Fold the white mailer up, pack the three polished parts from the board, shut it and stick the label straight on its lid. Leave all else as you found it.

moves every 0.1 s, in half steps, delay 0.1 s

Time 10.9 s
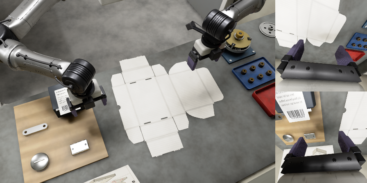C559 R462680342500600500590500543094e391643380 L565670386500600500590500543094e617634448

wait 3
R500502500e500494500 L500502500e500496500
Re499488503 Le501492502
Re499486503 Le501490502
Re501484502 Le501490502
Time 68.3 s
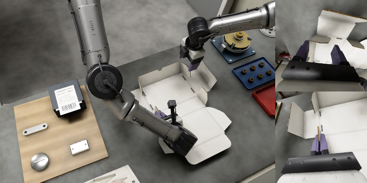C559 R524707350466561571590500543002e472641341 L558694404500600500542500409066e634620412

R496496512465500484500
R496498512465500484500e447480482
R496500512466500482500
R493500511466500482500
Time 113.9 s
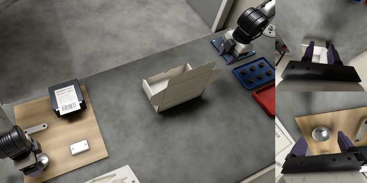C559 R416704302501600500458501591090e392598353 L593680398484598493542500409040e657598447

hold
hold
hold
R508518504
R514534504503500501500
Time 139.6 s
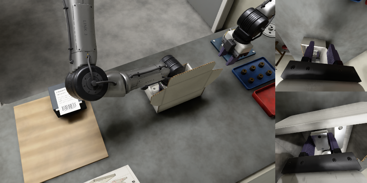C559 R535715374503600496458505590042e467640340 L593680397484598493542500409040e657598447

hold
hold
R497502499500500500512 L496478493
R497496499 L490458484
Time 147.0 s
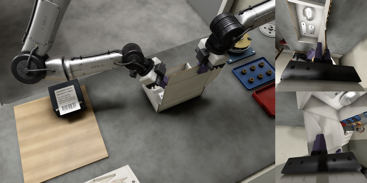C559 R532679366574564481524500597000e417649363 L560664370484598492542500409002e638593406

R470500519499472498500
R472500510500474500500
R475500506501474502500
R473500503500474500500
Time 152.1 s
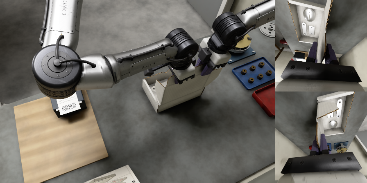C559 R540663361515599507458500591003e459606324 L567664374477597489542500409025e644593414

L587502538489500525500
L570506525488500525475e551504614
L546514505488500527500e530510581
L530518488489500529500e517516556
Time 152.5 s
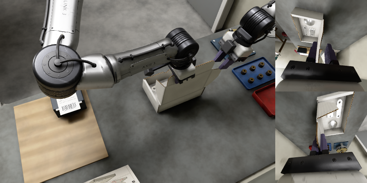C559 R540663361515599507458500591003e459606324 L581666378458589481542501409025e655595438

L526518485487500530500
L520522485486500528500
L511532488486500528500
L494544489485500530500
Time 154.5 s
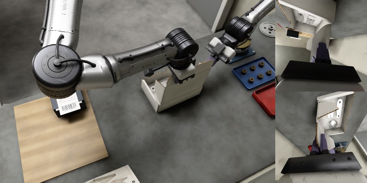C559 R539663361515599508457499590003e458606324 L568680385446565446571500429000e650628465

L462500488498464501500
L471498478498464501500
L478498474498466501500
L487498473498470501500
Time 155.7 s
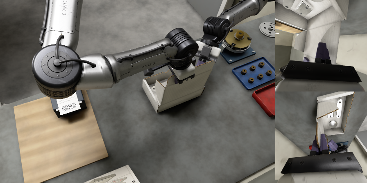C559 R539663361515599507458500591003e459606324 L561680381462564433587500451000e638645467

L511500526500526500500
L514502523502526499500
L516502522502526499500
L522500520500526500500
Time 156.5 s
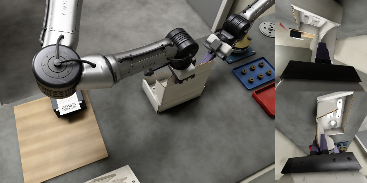C559 R540663361515599507458500591003e459606324 L571680390440564453562499421000e653622466

L505500502
hold
L500500500500502500500
hold
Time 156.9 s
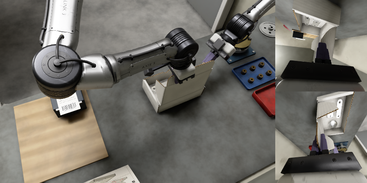C559 R540663361515599507458500591003e459606324 L571680391439564453561500421000e653621465

hold
L517508494509504501500
L539514489518510502500e519442451
L553514482520512502500e515444452
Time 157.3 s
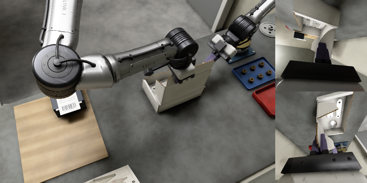C559 R539663361515599508458500591003e459606324 L574681390437567460558506419000e655615460

L556518477522514501500e504476469
L550524474526518502500e497500472
L536528464528522501500
L515532452527524499500
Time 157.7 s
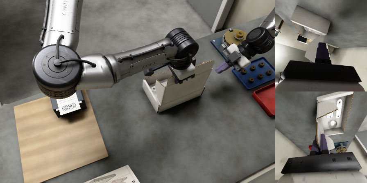C559 R540663361515599507457500591003e459606324 L586686383433572481547522414000e655613452

L498538446527524497500
L493540443527524497500
L484540446526524495500
L470542449526524495500
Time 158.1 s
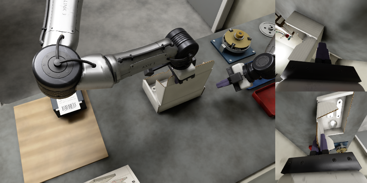C559 R540663361515599508458500591003e459606324 L583696370434574512529541413000e646620431

L447542455524518496500e430528399
L425542464523512494500e424528408
L414542472523510492500e418532420
L412542477521510493500e412534428
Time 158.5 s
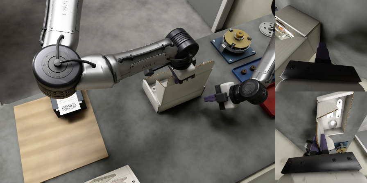C559 R540663361515599508458500591003e459606324 L570704363438572530523554419000e629627411

L428530495513506495500e438524456
L455514517506502498500
L481506530
L489502525
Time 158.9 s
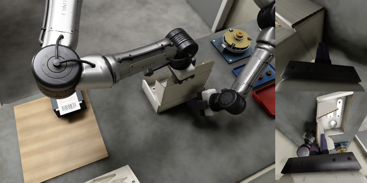C559 R540663361515599507458500591003e459606324 L558708365440571537521559422000e622630406

L494500513
hold
hold
R499500503487502492500
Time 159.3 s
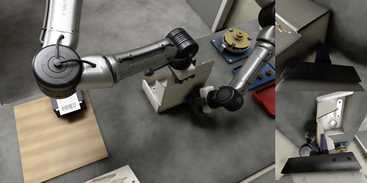C559 R540663361515599508457500590003e459606324 L558708366440571537521558422000e623630406

R499500504471502484500
R498500505464500483500
R498500505464500483500
R499502504464500483500
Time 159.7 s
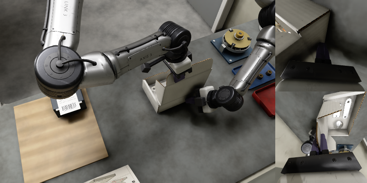C559 R539664362526595484459526587003e459608325 L558708366440571537521558422000e623630406

R499502503464500483500
R499502503464500483500e516516505
R499502503463500483500
R499504503463500483500
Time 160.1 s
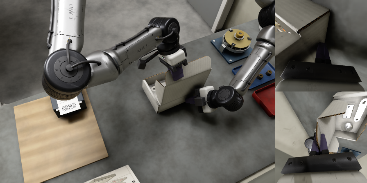C559 R539664363538584461463553577003e463611326 L558708366440571537521558422000e623630406

R499504503464502483500
R499504503464502483500
R501504502463502483500
R501506502463502483500e529528511
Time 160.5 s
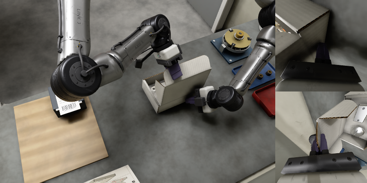C559 R538665364548565440472575559003e467619328 L558709366440571537521558422000e623630406

R501506502465500484500
R500506500465500484500e509542520
R500506500465502484500e490560527
R498506501464502483500e483564531
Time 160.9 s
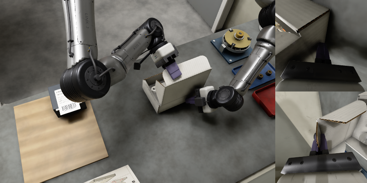C559 R538665364555540426483591537003e469627332 L558708366440571537521558422000e623630406

R500506500465502484500e479560532
R500508500465502484500e476558534
R500508500465502484500e474554534
R499508498465502484500e472550535
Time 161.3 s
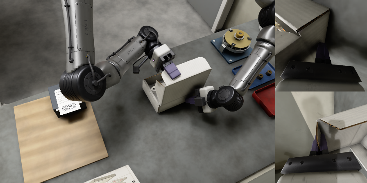C559 R538667365558512419495599511003e464639339 L558708366440571537521558422000e623631406

R499508498465502484500e472546535
R499508498465502484500e472544537
R499508498465502484500e472540537
R501508496467502484500e473538539
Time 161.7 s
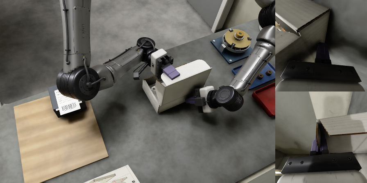C559 R538668365558482420508598484003e458648347 L558708366440571537521558422000e623630406

R501508496470502485500e476534536
R499506498480504492500e487522523
hold
hold
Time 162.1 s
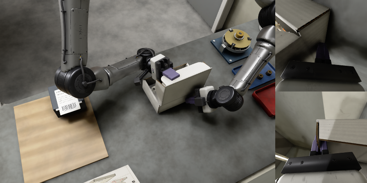C559 R538668365556466424515594469003e454653351 L558708366440571537521558422000e623630406

hold
R499500498515502507527e482506508
R499498498530502515500e467510515
R498498501535502516500
R498498501533502516500
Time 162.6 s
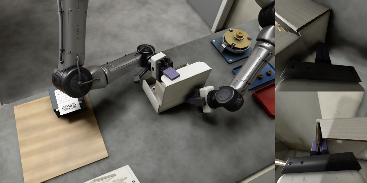C559 R538668365558484420507599486003e449654353 L558708366440571537521558422000e623630406

R499498498533502516500
R499496498532502514500
R500494500532500514500
R500494500532500514500e499490490
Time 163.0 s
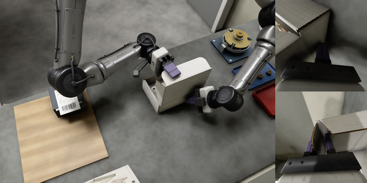C559 R538667364557508418496600507030e447653353 L558708366440571537521558422000e623630406

R502496499532500514500
R502496499533500516500
R500494500535500516500
R501492504532502514500
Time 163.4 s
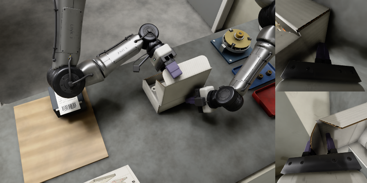C559 R538666364554539425483592535030e447651351 L558708366440571537521558422000e623630406

R509482527522512516500e553514505
R516470552513522519500e591544537
R521468561508520516500e585572581
R522472558505516513500e555598638
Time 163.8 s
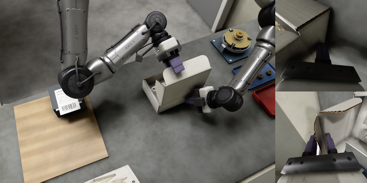C559 R540661371541553426478585548030e461660359 L558708366440571537521558422000e623631406

R521472548503512509514e542594665
R527462523509506508500e546558630
R532454495518496504500e554526583
R533462480522490501500e543514557
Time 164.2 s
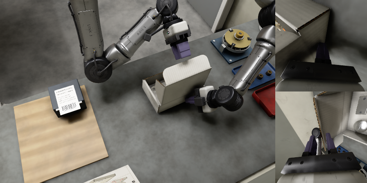C559 R546654379533561428475579555031e472674386 L557708367440571537521559422000e623630406

R530478477522486497500e529508543
R528494476521486495500e515504520
R526504472521486493500e507500502
R526518464521486493500
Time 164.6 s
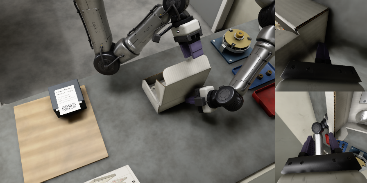C559 R552650374541572443470569565044e476674392 L557709367440571537521559422000e623631406

R525528462519488494500
R516522478513492495500
R503510497
R499506503
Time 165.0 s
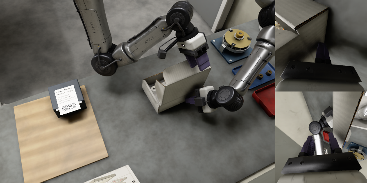C559 R557654368548576456467562571044e474674391 L557708366440571537521558422000e623630406

hold
hold
hold
R491510516504496501500
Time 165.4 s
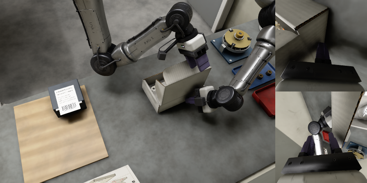C559 R557655368548576456467562571044e474675391 L558708366440571537521558422000e623630406

R485520530507494502500
R486524528507496502500
R490524520510498503500
R494526515512500504500
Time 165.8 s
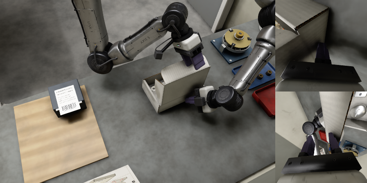C559 R554659374548579462464557573043e470676395 L557708366440571537521558422000e623630406

R496530512515500507500
R494532515518500509500
R493534517520500510500
R491534522520500510500
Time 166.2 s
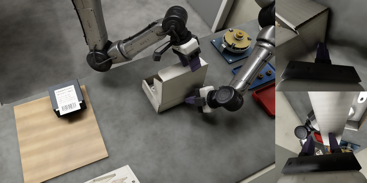C559 R552666377543586473460545580043e469677398 L557708366440571537521558422000e623630406

R488536527520500510500
R484544535515500507500
R481552538510500505500
R484554535503502508500
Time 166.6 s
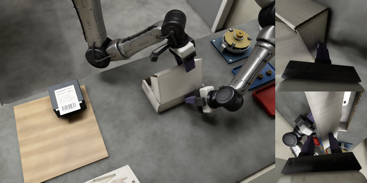C559 R548674384537591483458533585044e465678404 L557708366440571537521558422000e623630406

R488552527495504510500
R492548520489506510500
R493544515487506511500e484502522
R494540515485506511500
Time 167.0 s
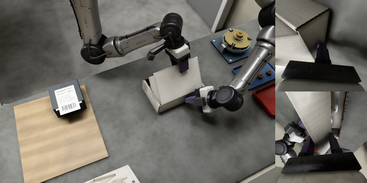C559 R546685390528593475459535584045e461679409 L557708366440571537521558422000e623630406

R496540512483506512500
R497538510484506510500
R496536508486506509500
R498532505494504506500
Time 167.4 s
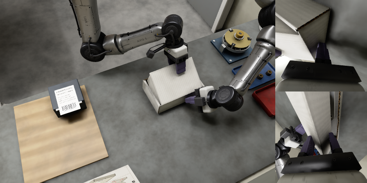C559 R545692393519591463460542582045e460679412 L557708366440571537521558422000e623630406

R498528505504502505500
R498524505516500509500
R498520507525500512500
R499514503520500508500
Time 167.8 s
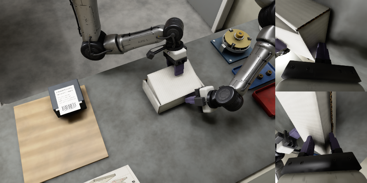C559 R544696394514595472458531585046e461679414 L557708366440571537521558422000e623630406

hold
hold
hold
R483464512488500496500 L503492490489494491500
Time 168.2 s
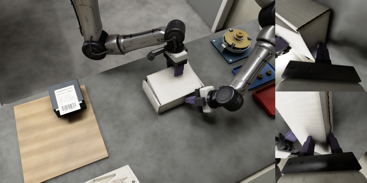C559 R544697394513596475458528586045e461679414 L558708366440571537521558422000e623630406

R463434521480500490485 L507478483480490484500
R444460517494512489500 L500454494480494477500e532434489
R432502504513524494500 L491436510482498472500e528414478
R425518498520530495500 L484428516483498470500
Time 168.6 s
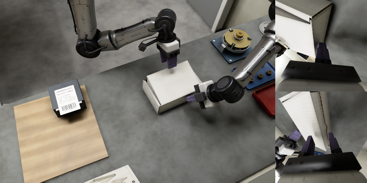C559 R533689397516594471467533589040e451678418 L557699365452585523533541415000e629617404

R425520498521530495500 L481434524485500467500
R426520500523530494500 L467454541485500467500
R427520497521530495500 L454474556485500469500
R432518493520530497500 L447482567487500468500
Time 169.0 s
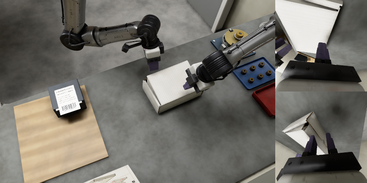C559 R516694397515597483490518598030e435675426 L550689374474596511541522412000e626602396

R440514491520530497500 L445484569487500468500
R454508482521530499500 L447484567487500468500
R464504474520530504500 L452490563488498470500
R474500467520532504500 L467512541492498482500
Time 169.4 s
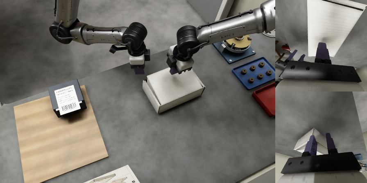C559 R505696393513599496513502599030e429672430 L538685389497600501544502410000e612601386

R480498465518532504500 L487534519
R481496464519532506500 L497544510e487530500
R481496464519532506500 L498546507
R480496465519532506500 L494542506
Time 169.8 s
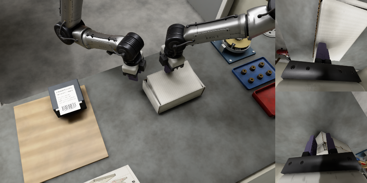C559 R501695385510599508538489592030e435674429 L536694392500600500545500411000e608608385

R480496465518530504500e493504449 L496540508
R480496465518530504500e455494412 L498534505
R474496462520532508500e453488411 L498526501
R478496465518532511500e460484421 L498514501
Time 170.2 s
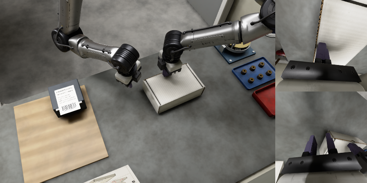C559 R496694376508597522562478575030e430674415 L536701393500600500545500411000e606614386

R478498467517530511500e462482426 L502502499
R476498468515530514500e465478429 L510482492
R475496470516530516500e469476433 L518462485
R479496469517528518500e472476438 L523452482
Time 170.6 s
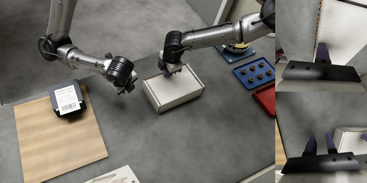C559 R490693369504595532580478556030e423669399 L538696391500600500545500411000e608610386

R477496470515528518500e479476444 L523452480
R475496470515528518500e479476452 L533458466496500508500
R478496472514528516500e483478457 L540470455493500515500
R490498482510518509500e489486474 L529484467494500513500
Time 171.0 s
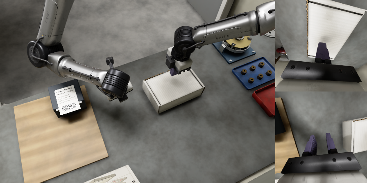C559 R486693364499591541591483538030e418664388 L545688384494600497545500411000e618600389

R496500495e497496492
L498500501
hold
R499500498500502500500 L504498494
